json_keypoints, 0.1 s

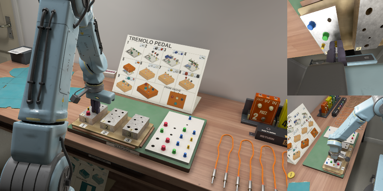R 474 134 938, 0 0 -100, 0 -100 0, 5. Base. Camera -200 -325 1441, 82 32 -47, 39 -92 6
{"arm": {"points": [473.4, 133.3, 1057.7, 473.9, 146.6, 937.8, 473.8, 121.2, 937.7]}, "base": [0.0, 0.0, 0.000]}

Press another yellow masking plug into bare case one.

{"arm": {"points": [474.4, 132.8, 1057.8, 474.7, 143.4, 937.9, 474.7, 123.4, 937.8]}}
